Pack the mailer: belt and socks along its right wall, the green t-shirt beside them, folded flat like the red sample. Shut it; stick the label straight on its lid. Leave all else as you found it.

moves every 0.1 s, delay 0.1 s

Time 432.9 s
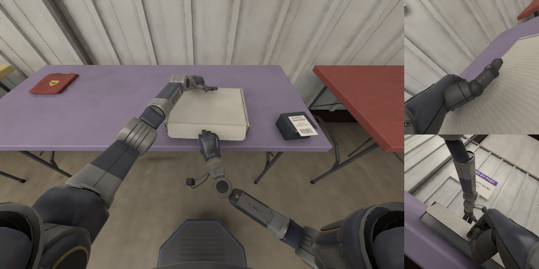C553 R499628345477549584487413547000t521544580i517550625m506543574r490540566l478539560e581629248 L497626424512594532466534412007t613453553i519429625m503435626r490460560l479460554e454585313

R501504507507501501500 Li502511499m502509495
R502504507507501502500 Li504511499m502509495
R502503507505500501500i498509502 Li504513498m502508495
Ri498510502 Li503514497
Li502515496m500509495
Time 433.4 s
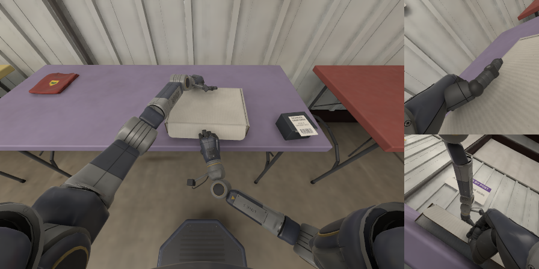C553 R499628347475537589490407536000t521544580i517548625m506543574r490540566l478539560e581629250 L496626425512594532466534412005t613453553i521431626m505436626r490460560l479460554e454585313

Ri498511502 Li500514496m498509495
Li498513496
Li496511496m498508496
Ri497512502 Li496511497m498507498
R502500502499501500500 Li496510496m499506499
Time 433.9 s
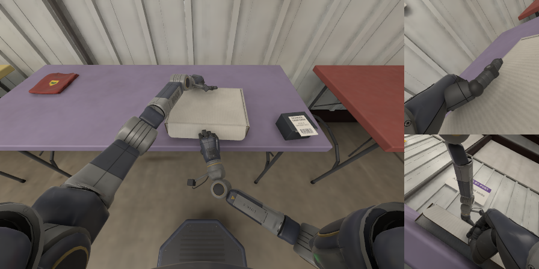C553 R499628347475537589489407536000t521544580i517549625m506543574r490540566l478539560e581629250 L496626425512594532466534412004t613453553i522432626m503438624r490460560l479460554e454585313

R502498501497501499500 Lm500505500
R502496499496501499500 Li500510497m503504500
R501494497495501499500 Li503510497m503502500
R501494496495501499500i498508501 Li504509498m503500500
R501495494495500499500e499501493 Li504508499m504498500
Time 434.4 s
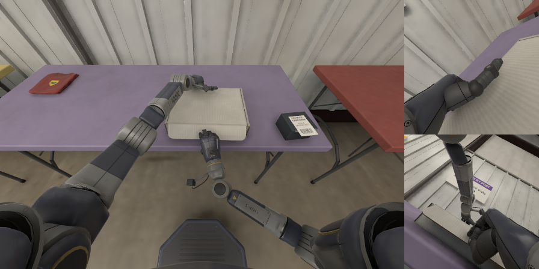C553 R499627346476542587489409541000t521544580i516553626m506543574r490540566l478539560e581629249 L496626424512594532466534412002t613453553i519434625m503439626r490460560l479460554e454585312

R501496494493500498500 Li503506500m503496499
R500496493491500497500 Li503503500m500497500
R499497492490500497500 Li501500500m498499500
R499499492490500497500e500500501 Li498497500
R499500492490500497500e502499506 Li496494500m498501500
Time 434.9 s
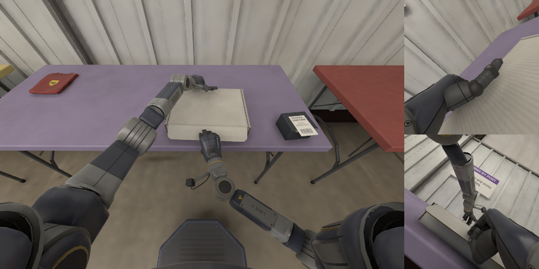C553 R500625342478556580486417554000t521544580i516556627m506543574r490540566l478539560e581629246 L497626424512594532466534412003t613453553i524436625m506436625r490460560l479460554e453586312

R499501493490500497500i499503500 Li496493500
R499502494490500498500i499502500 Li498498500
R499502494490500498500i499501500 Li500501500
R499502495492500498500i499500500 Li501503500
R499502496494500498500i500499499
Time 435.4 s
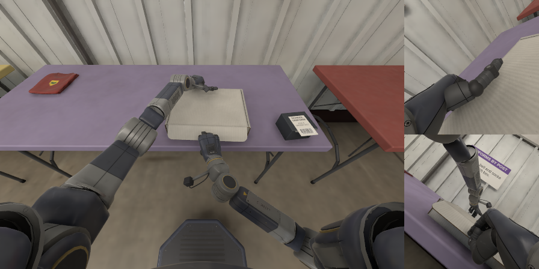C553 R499626339481569569482428567000t521544580i516557627m506543574r490540566l478539560e580629247 L497626424512594532466534412005t613453553i520430625m504436625r490460560l479460554e453586312

Ri500498499
R500501499i500496498
Ri500496499
Ri500496498
Ri500497499
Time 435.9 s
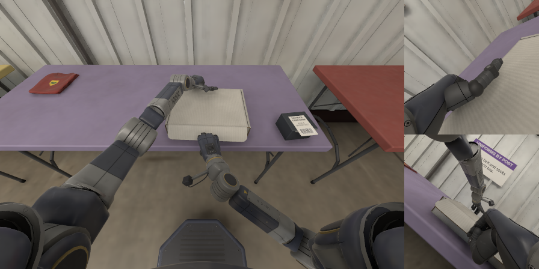C553 R499627337483575564481433572000t521544580i517551625m506543574r490540566l478539560e579630247 L497626424512594532466534412004t613453553i521432625m504436625r490460560l479460554e453586312

R500500498i500497498
R500499496i500501500
R500498494
R499499493501499500500
R499500494i500502501
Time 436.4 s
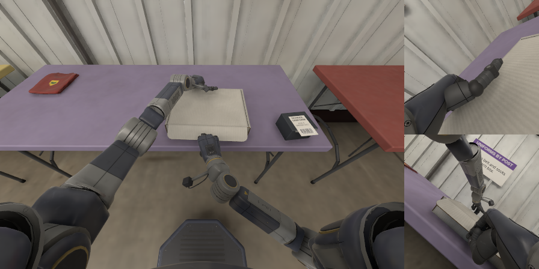C553 R499627336483575564481433572000t521544580i518546624m506543574r490540566l478539560e580630247 L497626424512594532466534412004t613453553i521432625m504436625r490460560l479460554e453586312

R500502496
R499503497
R499504498
R500504498
R500504499
